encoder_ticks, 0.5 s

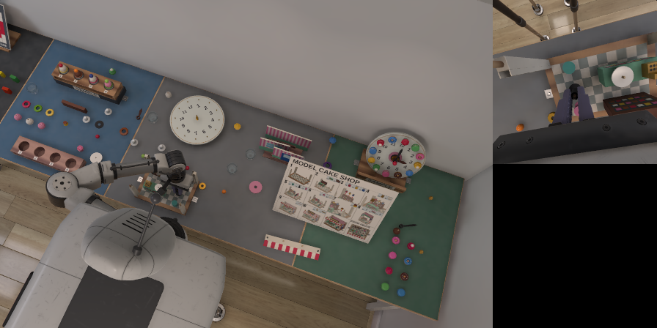R joints -89 100 103 142 -93 -80 -51, 480 101 60, -17 0 -99, 0 100 0, 11. Torso joints 649. Base. Camera 99 -262 1643, 34 9 -94, 34 -94 3
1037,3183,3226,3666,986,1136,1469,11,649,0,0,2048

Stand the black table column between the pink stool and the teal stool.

1042,3173,3247,3665,1009,1142,1464,0,649,0,0,2048
